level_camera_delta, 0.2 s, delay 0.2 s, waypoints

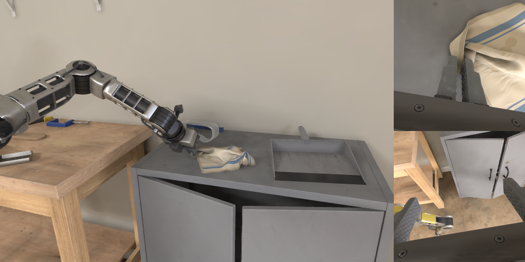R -317 71 266, 27 56 78, 95 -5 -30, 110. L -30 376 913, 35 71 61, 87 0 -49, 8. Camera 1306, -1 32 95, 100 3 0

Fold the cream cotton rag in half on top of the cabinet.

R500501500 L500500500500501500495
